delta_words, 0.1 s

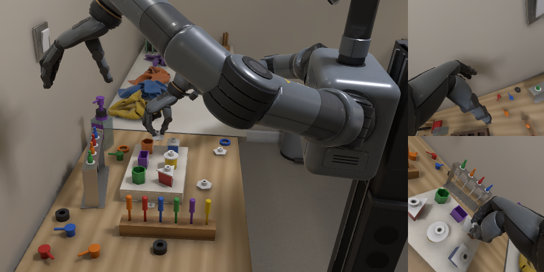R -117 615 1178, 0 100 0, -98 0 -22, 11, tips 17 34 123, 25 61 125, 6 61 124, -14 43 56. L -247 302 806, -1 100 0, 98 0 20, 96, tips 17 13 122, 29 -106 123, 6 -107 125, -18 -107 121. Base. Camera 764, 3 47 88, 100 -6 0

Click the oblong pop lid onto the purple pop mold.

R left 27 down 10 near 35 cw 9 close 11t502520492i499490497m500490495r500500500 L right 0 tipaway 0 B500500500
